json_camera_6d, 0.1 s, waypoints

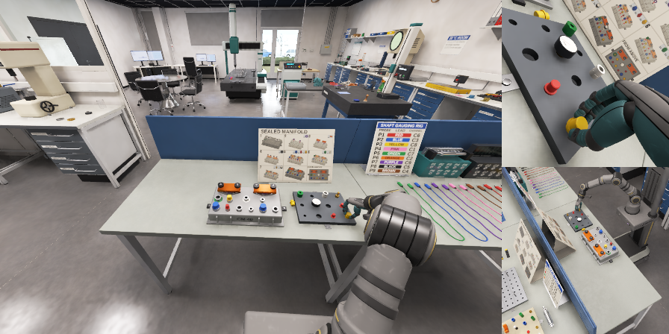R 429 207 734, 0 81 59, -31 -56 77, 13, tips 13 24 104, 20 50 105, 5 51 105. Base. Camera 639, 0 -81 -59
{"arm": {"position": [0.429, 0.207, 0.734], "rotation": [-0.952, 0.177, -0.249, -0.305, -0.560, 0.770], "gripper": 0.013, "thumb": [0.013, 0.024, 0.104], "index": [0.020, 0.050, 0.105], "middle": [0.005, 0.051, 0.105]}, "base": [0.000, 0.000, 0.000]}

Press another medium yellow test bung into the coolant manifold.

{"arm": {"position": [0.419, 0.183, 0.716], "rotation": [-0.952, 0.179, -0.248, -0.306, -0.562, 0.769], "gripper": 0.000, "thumb": [0.013, 0.033, 0.102], "index": [0.019, 0.046, 0.104], "middle": [0.005, 0.047, 0.103]}, "base": [0.000, 0.000, 0.000]}
